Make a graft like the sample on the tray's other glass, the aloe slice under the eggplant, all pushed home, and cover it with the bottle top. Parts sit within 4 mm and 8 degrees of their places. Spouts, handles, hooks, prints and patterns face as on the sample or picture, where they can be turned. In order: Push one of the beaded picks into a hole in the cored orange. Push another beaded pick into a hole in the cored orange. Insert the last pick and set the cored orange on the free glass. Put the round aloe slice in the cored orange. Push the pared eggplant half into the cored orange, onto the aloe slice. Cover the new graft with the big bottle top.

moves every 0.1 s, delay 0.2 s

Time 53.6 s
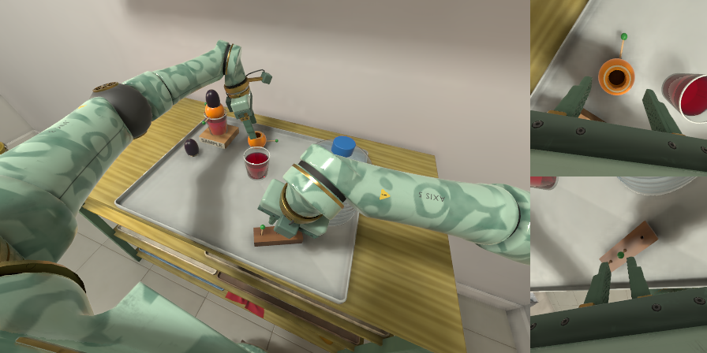C547 R509599308483595527588527462024e587552272 L490602395527596500503499400073e438548332 E526548

R500504501 L502506500
R500509502 L504514501
R500513503 L506522501
R500515503500500499497 L507525501501500500497
R499512502 L506521500
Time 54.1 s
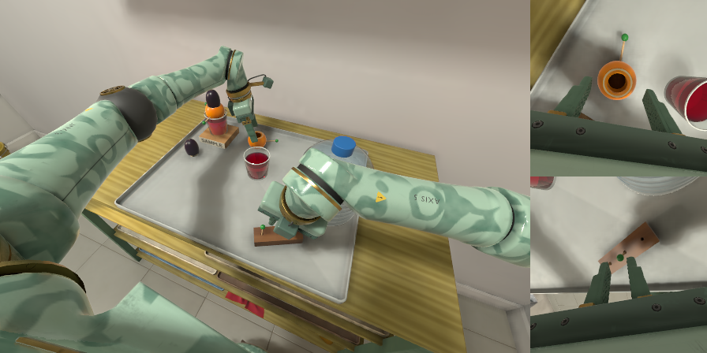C547 R509603309483595527588527462024e586554271 L492609395526596500503499400073e441550332 E526548

R499506501500500500497 L503511501500500500497
L501504500
R500500500500500500497 L500500499500500500497
hold
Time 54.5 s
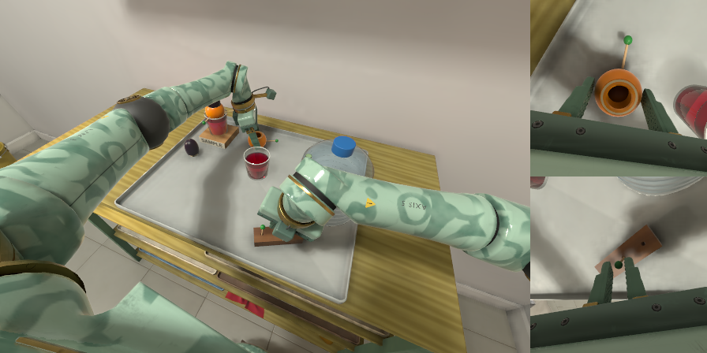C547 R509606310484595527589526462018e585556271 L493614395527596500503499400067e445553332 E526548

R500499500500500500497 L500500500500500500497
L500500500
R500500499500500500497 L500500500500500500497
hold
